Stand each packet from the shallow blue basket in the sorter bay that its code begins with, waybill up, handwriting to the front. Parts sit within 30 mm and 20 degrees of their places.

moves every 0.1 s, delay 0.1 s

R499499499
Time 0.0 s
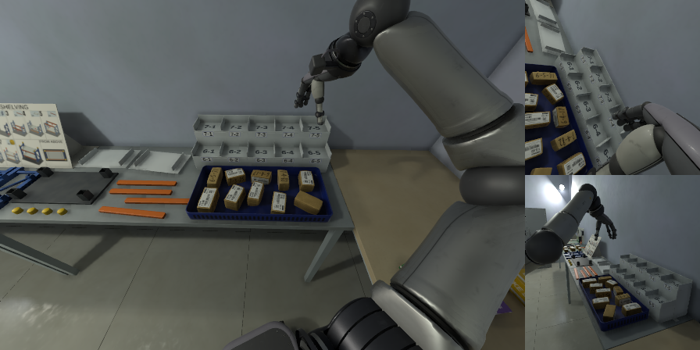C544 R529545350500600500465500594081t513490603i518589604m503590605r489590602e583542285 E479544

R499497499
R499491499e500492500
R499483499e500484500
R499474499e499476500
R499470499e499472500
R499467499e498470500
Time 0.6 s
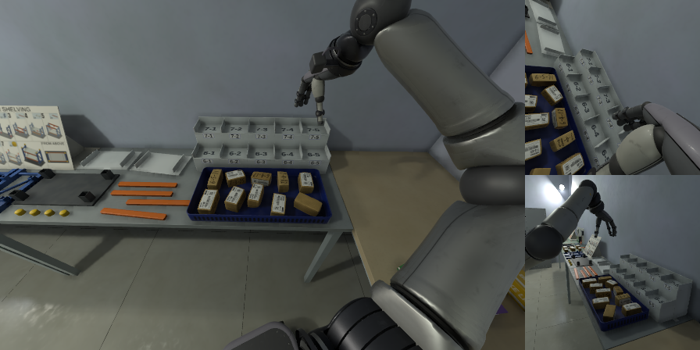C544 R529545350500600500465500594081t513490603i518589604m503590605r489590602e583542285 E479544

R499470500e499472500
R499472500e500473500
R499473499e501473500
R499471499e501472500
R499471499e501472500
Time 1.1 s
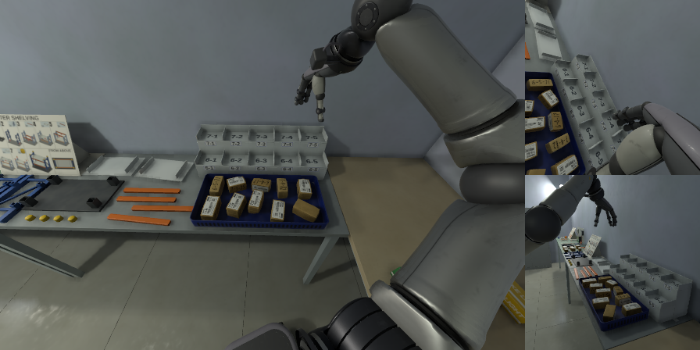C544 R529544350500600500465500594081t513490603i518589604m503590605r489590602e583541285 E479544

R499472499e501472500
R499477499e503475500
R499485500
hold
hold
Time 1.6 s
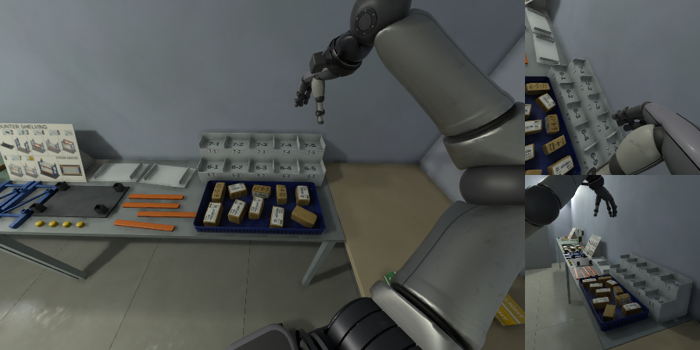C544 R530545350500600500465500594081t513490603i518589604m503590605r489590602e583542285 E479544

hold
hold
hold
B502501499
B508505496
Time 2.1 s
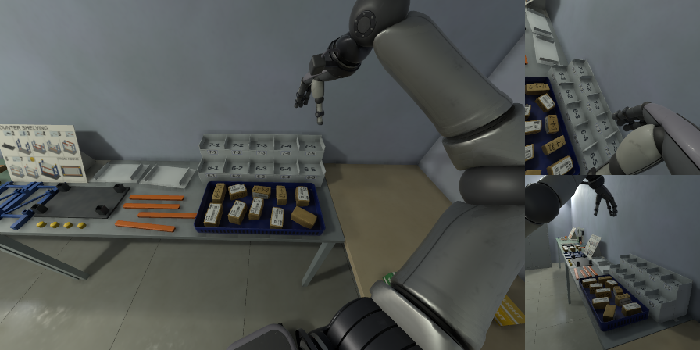C544 R529545350500600500465500594081t513490603i518589604m503590605r489590602e583542285 E479544

B519511490
B530517484
B539522479
B547526476
B552529473
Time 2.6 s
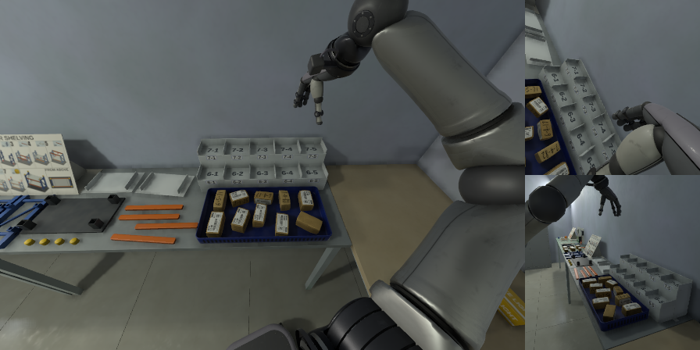C544 R529545350500600500465500594081t513490603i518589604m503590605r489590602e584542284 E479544

B554530471
B553530471
B551529473
B546526475
R500499498 B539522479
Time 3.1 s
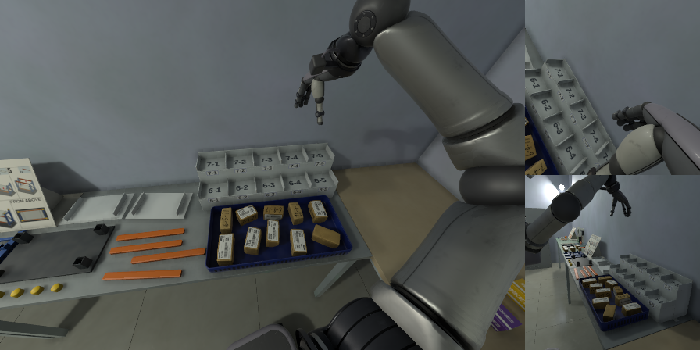C544 R530545350500600500465500594081t513490603i518589604m503590605r489590602e585542284 E479544

B530517484
B520511489
B509505495
hold
hold
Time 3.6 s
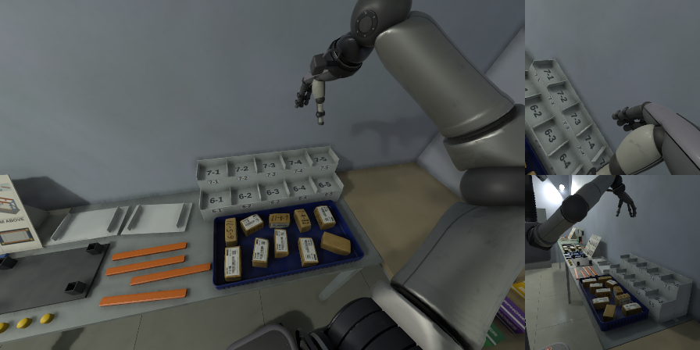C545 R530546349500600500465500594081t513490603i518589604m503590605r489590602e584543284 E479544

hold
hold
hold
hold
hold
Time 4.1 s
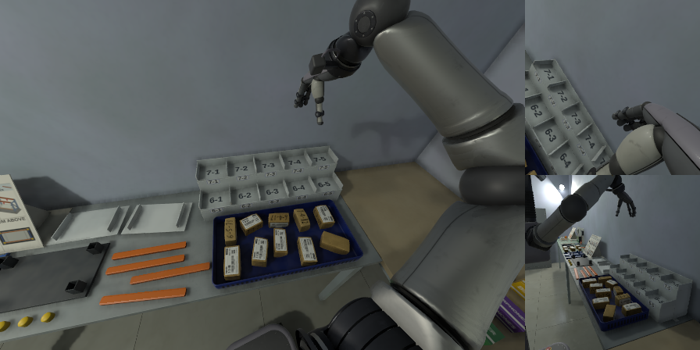C544 R529545350500600500465500594081t513490603i518589604m503590605r489590602e583542285 E479544

hold
R497502499500499499500
R493510501500497497500
R486523502499493494500e499499500
R479540502498488492500e498497500
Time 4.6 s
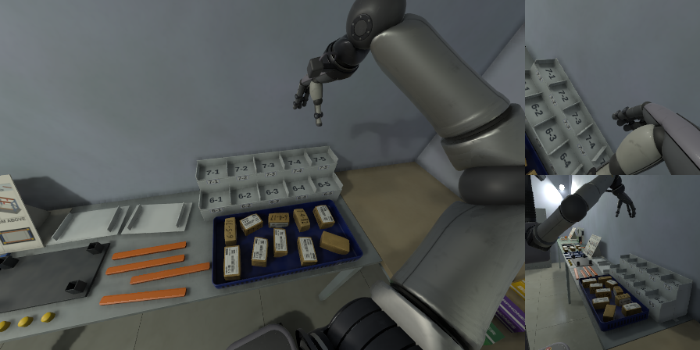C544 R528547350502600500463501593081t513490603i518589604m503590605r489590602e583543285 E479544

R474557500496483489500e497496501
R473573496494479488500e496496501
R475587490492476488500e496496501
R480596481490476489500e496496500
R488598473488477491500e497496500
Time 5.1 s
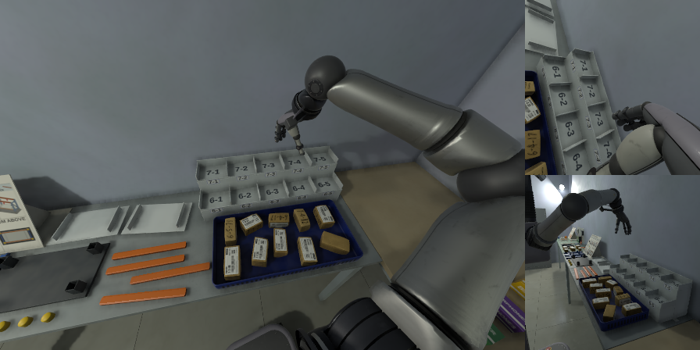C544 R520573349518598495442514580081t513490603i518589604m503590605r489590602e582541286 E479544

R495594466487479494500e497496500
R501584462486483496500e499497499
R505570462488486498500e499497499
R506554466490490499500e500498498
R505537475493494500500e500498498
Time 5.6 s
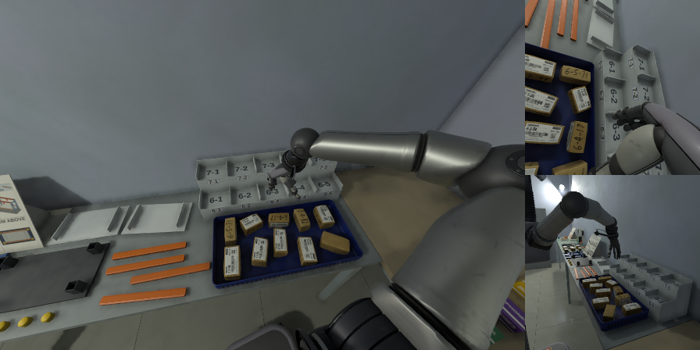C544 R519608336528595484425532559081t513490603i518589604m503590605r489590602e581539285 E479544

R503521485e500499499
R501509492498499500500
hold
hold
hold
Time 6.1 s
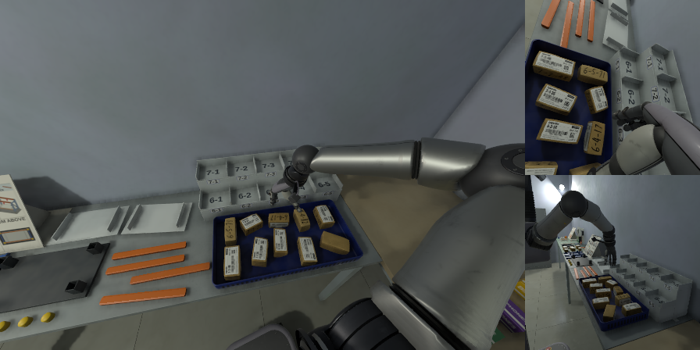C544 R520615331528594481423534554081t513490603i518589604m503590605r489590602e580539285 E479544

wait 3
R499499499
hold
hold
E497503
E484515
E470529
E466533
hold
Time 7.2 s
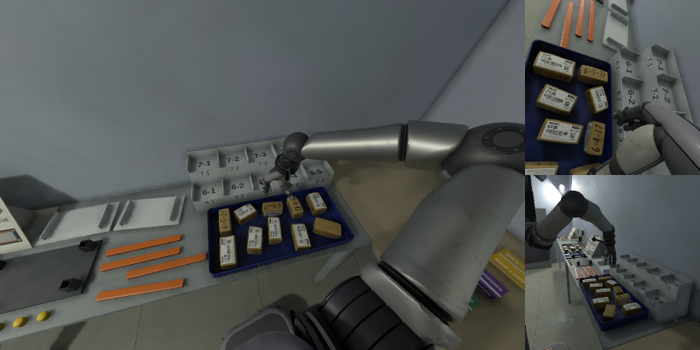C549 R512613333530594483419534548081t513490603i518589604m503590605r489590602e576537292 E474549

hold
hold
R499499499
hold
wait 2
R485511488501494503500t500501500r500497500
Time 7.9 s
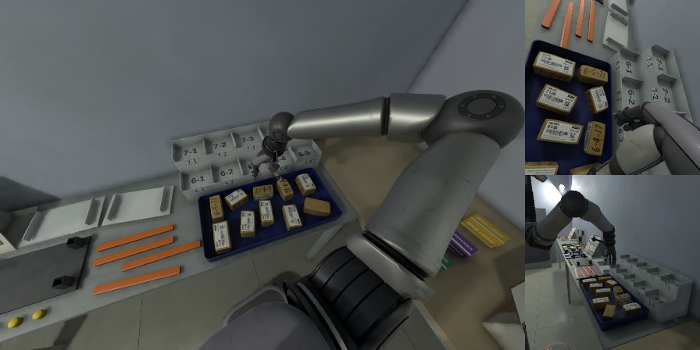C552 R505612334530594485417534543081t513490603i518589604m503590605r489590602e572536297 E471552

R470523475503488505500t500508502i500495501m500497500r500494500
R456534463504480510500t500503501i500497501r500497500
R449540456504474514500t500505501i500494501m500495500r500495500e473506522
R447543452503469518500m500495500r500497500e472516527
R446545451502466521500t500505501i500497501m500499500e470525531
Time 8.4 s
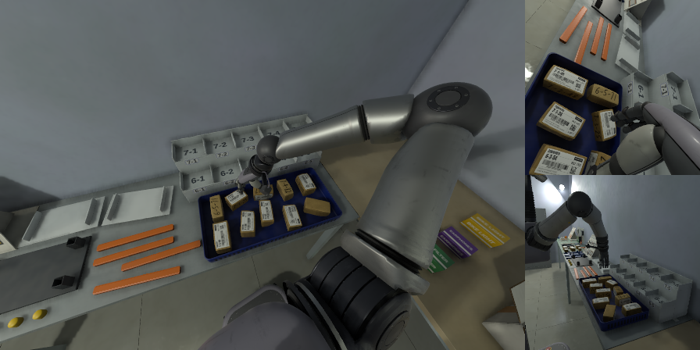C552 R492623324523597495406523525077t513495605i518584606m503586605r490584602e566535302 E471552

R446545451500466523500t500519501i500491501m500495500
R446545452498468523500t500504501i500498500m500498500
R450541456497473520500t500512500i500493500m500495500e459539530
R457535462498480515500t500490498i500505499m500501500e465541524
R471523474498488510500m500501500e478532515
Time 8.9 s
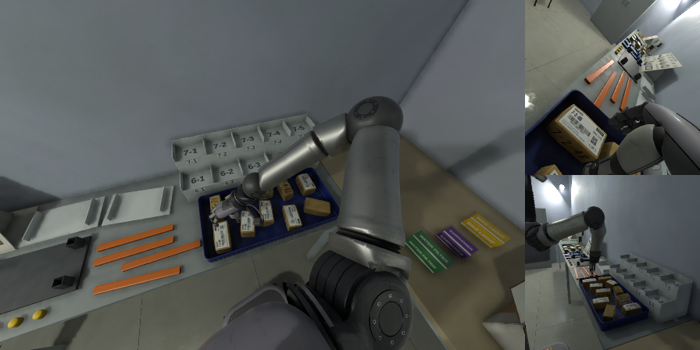C552 R470641306496600499402496483059t513507606i518576606m503581605r490582602e551547314 E471552

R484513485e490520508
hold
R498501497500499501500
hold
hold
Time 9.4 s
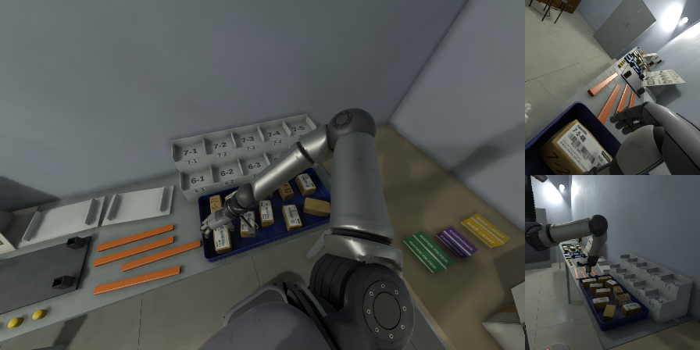C552 R465645301490599497404489475072t513497604i518582606m503582605r490582602e545555318 E471552

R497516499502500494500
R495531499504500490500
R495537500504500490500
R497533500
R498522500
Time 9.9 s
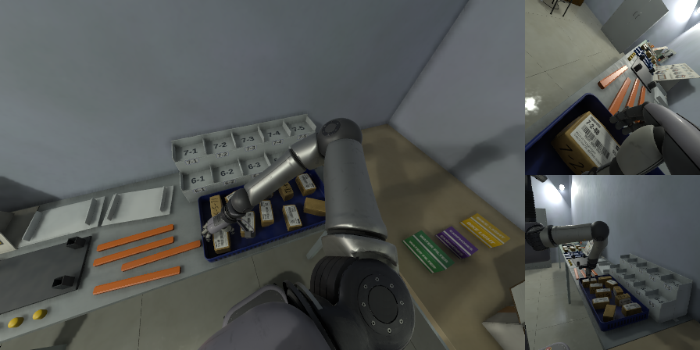C552 R464654301499600500403499474072t513497604i518582606m503582605r490582602e543561320 E471552

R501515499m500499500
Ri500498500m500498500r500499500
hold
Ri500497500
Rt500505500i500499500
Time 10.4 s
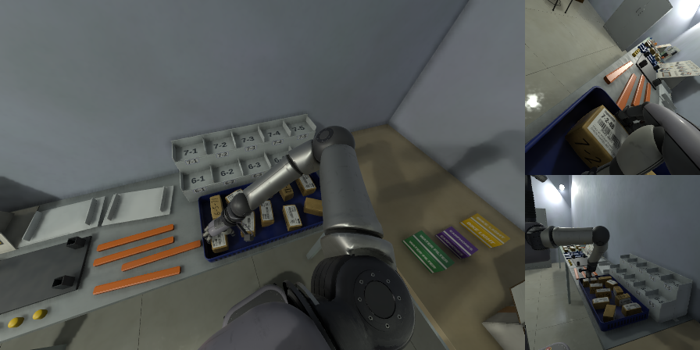C552 R464658301500600500403500475073t513497604i518583605m503583605r490582602e541567321 E471552

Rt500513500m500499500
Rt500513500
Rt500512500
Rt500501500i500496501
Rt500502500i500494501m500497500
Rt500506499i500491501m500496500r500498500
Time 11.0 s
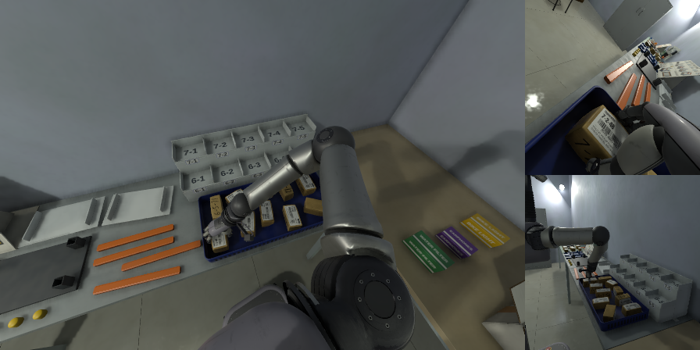C552 R464658301500600500403500475059t513511604i518582605m503582605r490582602e542567321 E471552

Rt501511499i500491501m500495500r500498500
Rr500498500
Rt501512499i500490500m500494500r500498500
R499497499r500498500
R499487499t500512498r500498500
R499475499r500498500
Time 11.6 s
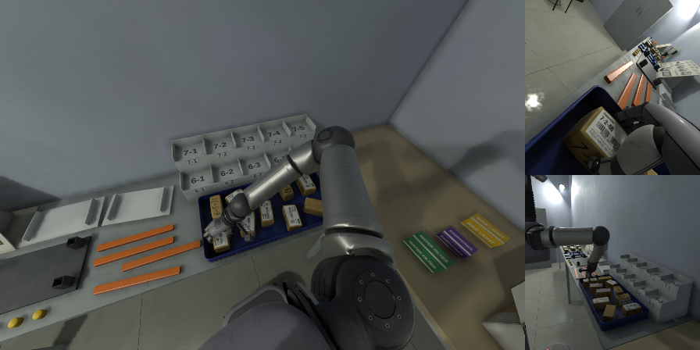C552 R464658301500600500403500475051t513513604i518576606m503577605r490579602e541567321 E471552

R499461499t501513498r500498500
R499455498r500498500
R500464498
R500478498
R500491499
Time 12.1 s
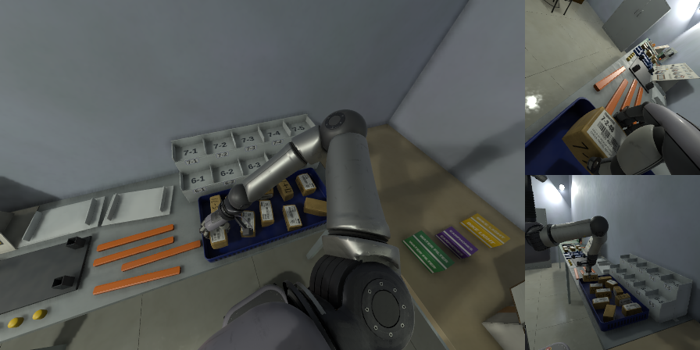C552 R464645301500600501403500475051t513513604i518576606m503577605r490577602e542555319 E471552

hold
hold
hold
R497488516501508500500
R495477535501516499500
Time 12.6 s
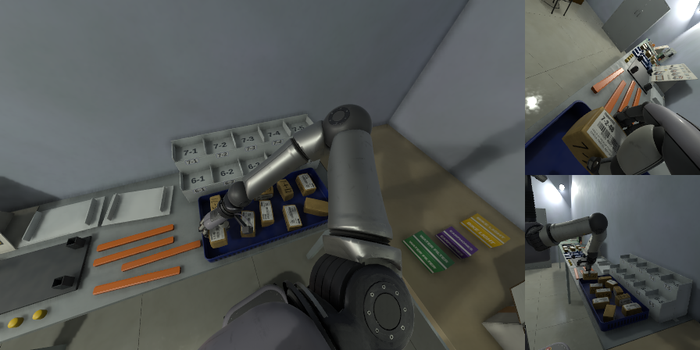C552 R464643301500600500403500475051t513513604i518576606m503577605r490577602e542553318 E471552

R493466552502527499500e514486493
R492462560503536498500e512483492
R491460564504543498500e507485493
R491459567504549498500
R490458569505552499500
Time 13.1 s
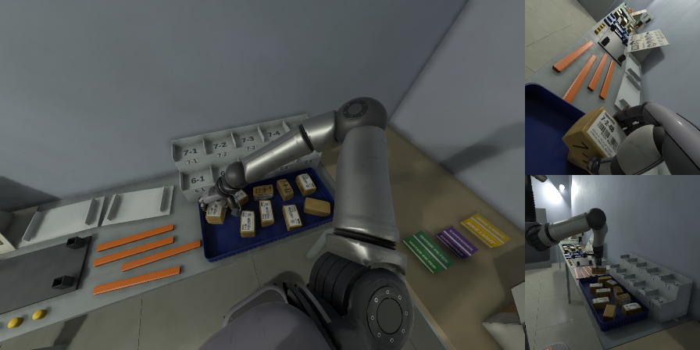C552 R462632320503600502401503511051t513513604i518576606m503577605r490577602e546547316 E471552

R490459570505554499500
R490461572505554499500
R490462573505552499500e463489499
R489465574505547498500e458495500
R489469574504541499500e454503501
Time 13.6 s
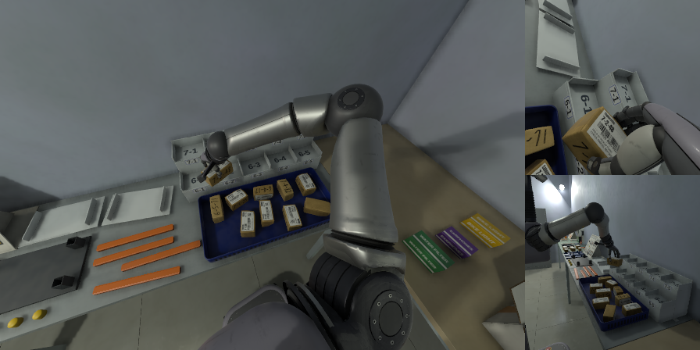C552 R459617349508600504433502574051t513513604i518576606m503577605r490577602e538541315 E471552

R489477574503529499500e455513503
R490486571502518499500e458524505
R491500561
R493514548
R495524532501501500500
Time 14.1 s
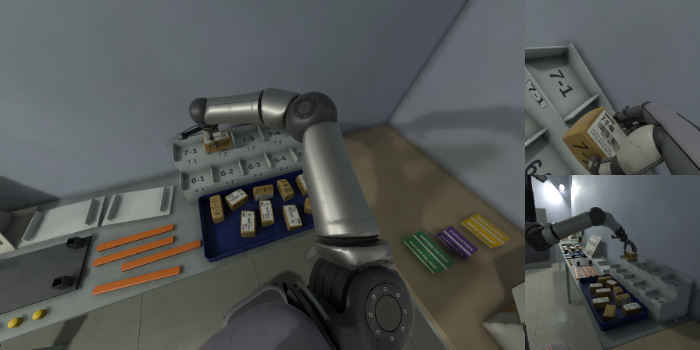C552 R456608378511599504467500594051t513513604i518576606m503577605r490577602e522547316 E471552

R497528518
R498525509
R499520504t499510499i499493500m500497500r500498500
R499513501t500503500i500498500m500499500r500499500
R499507500t500499500i500501500m500501500r500501500
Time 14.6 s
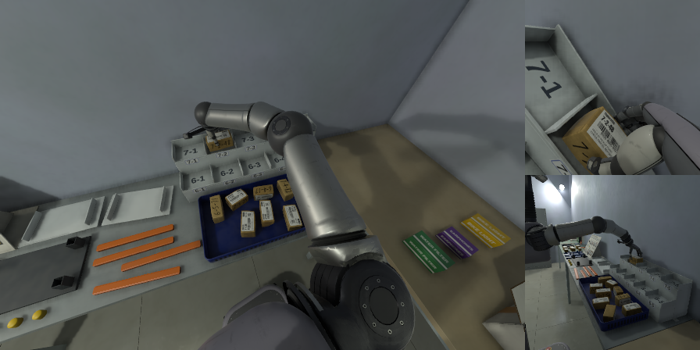C552 R455618387511599504468500595051t513513604i518576606m503577605r490577602e515556317 E471552

Rt500498500i500502500m500502500r500503500
Rt501497500i500504500m500504500r500504500
Rt500496500i500504500m500505500r500505500
Rt500490500i500504500m500503500r500502500
Rt500492500i500501500m500499500r500498500
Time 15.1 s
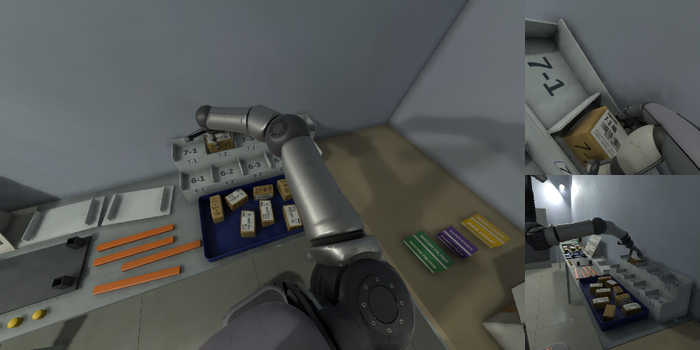C552 R454620388511599504467500595059t513509605i518580605m503581605r490581602e514557318 E471552

Rt500494500i500497500m500496500
Rm500497500
hold
R500498498
hold
hold
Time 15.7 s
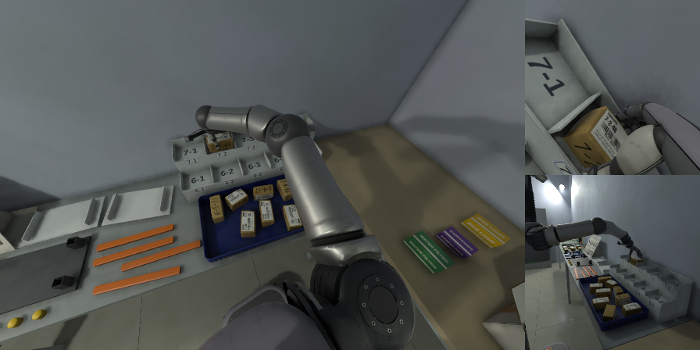C552 R454620388511599504467500595065t513501605i518578605m503579605r490579602e514557318 E471552

R500499498
R500499498
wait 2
R500486497500499500500t500499500
R501474494500498500500t500498500i500501500m500501500r500501500
R505466487499495501500
R509467477498491501500t500497500i500503500m500503500r500503500e531475500
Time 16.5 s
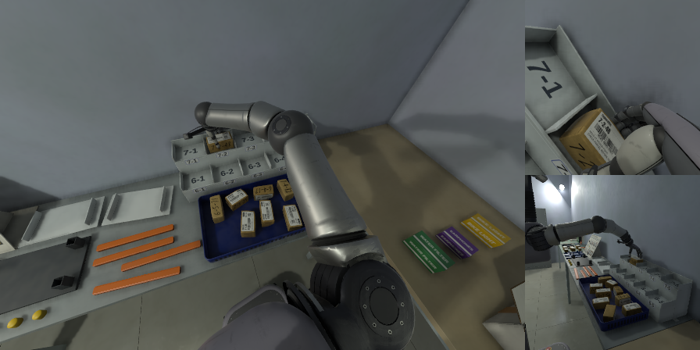C552 R455616387511599504466500594067t513499605i518579605m503579605r490580602e515555317 E471552

R517478463497486502500t500498500i500502500m500502500r500502500e547475500
R523491450496480502500e560479499
R528506439495474503500e568487497
R530517432493469504500e570499496
R531526429492466505500e570510494
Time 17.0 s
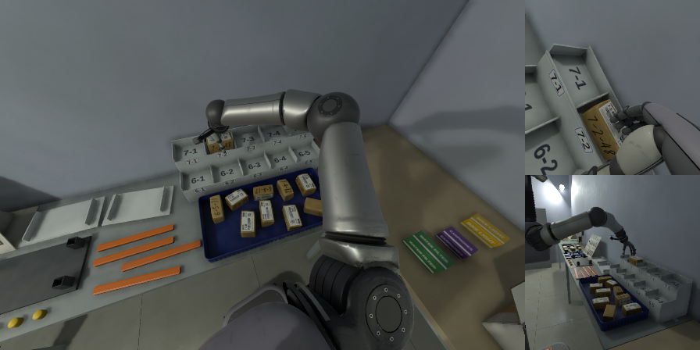C552 R462611370508600502445502583072t513497605i518581605m503581605r490582602e534546317 E471552

R531532429491463505500e565520493
R530535431491462505500e559527492
R529538432491461505500
R529540434492462505500
R529541435492463506500
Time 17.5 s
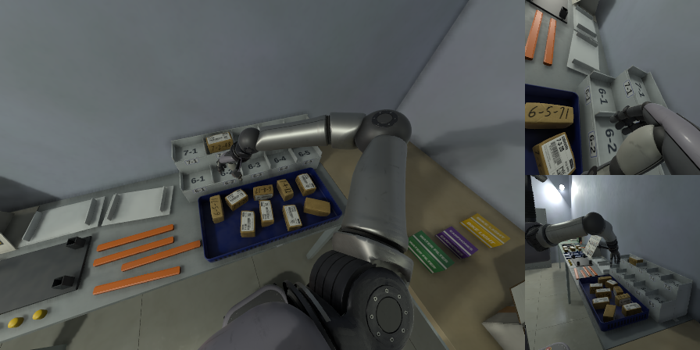C552 R474624343502600493411505545072t513497605i518581605m503581605r490582602e558553314 E471552

R529542436492466505500
R528542437493470505500
R525539443494475504500
R521534451496481503500e519523490
R514523467497488501500e511514494
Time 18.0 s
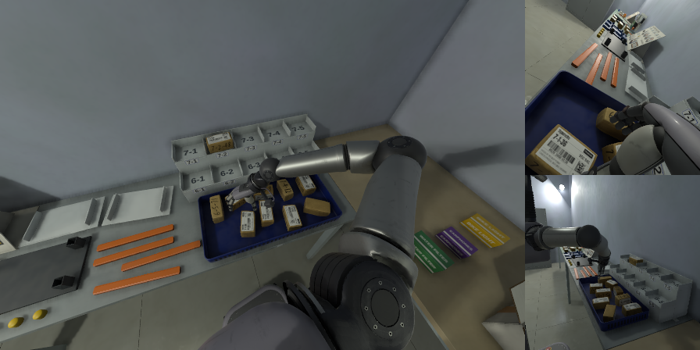C552 R485641318500599485400501504072t513497605i518581605m503581605r490582602e571565310 E471552

R507512481e505509497
hold
R500501497500499500500
hold
hold
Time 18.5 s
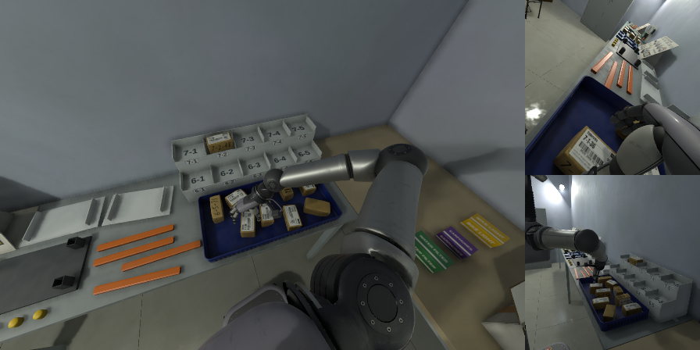C552 R487645312501599483400500496072t513497605i518581605m503581605r490582602e574569308 E471552

R499516504
R499531508
R499538507
R499535504
R499524500
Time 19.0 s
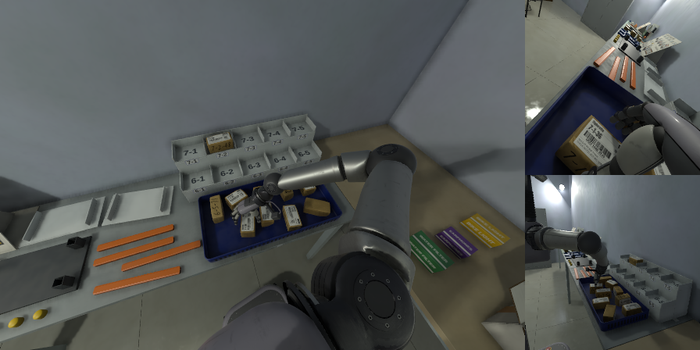C552 R487654314501598483400500496072t513497605i518581605m503581605r490582602e571571310 E471552

R500514499
hold
hold
hold
Rt500504500i500496500m500496500r500496500
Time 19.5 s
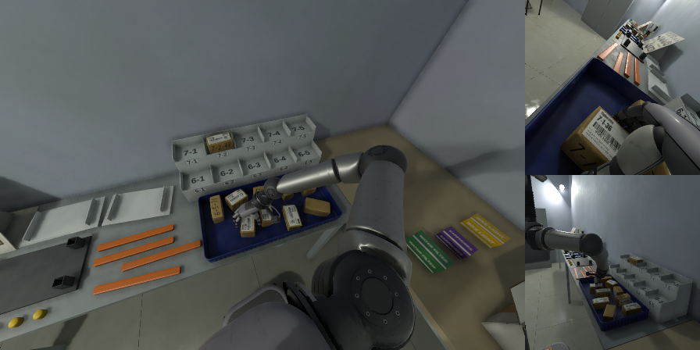C552 R487659314501599483400500496072t513497605i518581605m503581605r490582602e569573312 E471552

Rt500512500i500488500m500488500r500488500
R499499499i500488500m500488500r500488500
Rt500511500i500489500m500488500r500488500
Rt500506500i500501500r500495500
Rt500505500i500499500m500501500r500499500
